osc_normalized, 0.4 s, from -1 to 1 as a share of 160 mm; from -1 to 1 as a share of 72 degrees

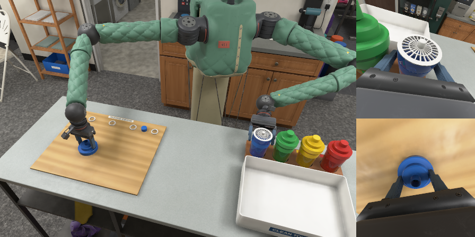R 536 -841 43, 0 0 -100, -50 -87 0, 66. L 720 -19 117, 85 -40 -34, -42 -91 0, 92. Base. Camera 1441 -554 987, -73 14 -67, 18 98 1

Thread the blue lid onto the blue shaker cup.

[0.016, 0.061, 0.255, 0.000, 0.000, 0.000, -0.01, 0.000, 0.000, 0.000, 0.000, 0.000, 0.000, -0.68, 0.000, 0.000, 0.000]
